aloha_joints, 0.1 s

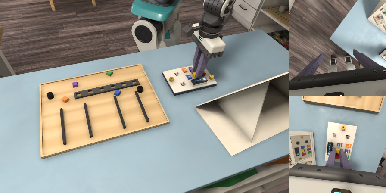R joints 106 -8 129 120 94 51 29, 297 -442 37, 0 0 -100, -67 74 0, 17. L joints 99 12 -87 88 99 -95 77, 441 -1 234, 0 0 -100, 0 -100 0, 128. Torso joints 390. Base. Camera 342 -1037 552, -25 60 -76, 91 41 3
[1.725, 0.209, -1.517, 1.539, 1.720, -1.660, 1.342, 1.00, 1.847, -0.134, 2.248, 2.096, 1.640, 0.885, 0.510, 0.13, 0.390, 0.000, 0.000, 0.000]

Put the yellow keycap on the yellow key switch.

[1.724, 0.208, -1.518, 1.538, 1.719, -1.660, 1.342, 1.00, 1.852, -0.135, 2.243, 2.097, 1.632, 0.888, 0.515, 0.25, 0.390, 0.000, 0.000, 0.000]
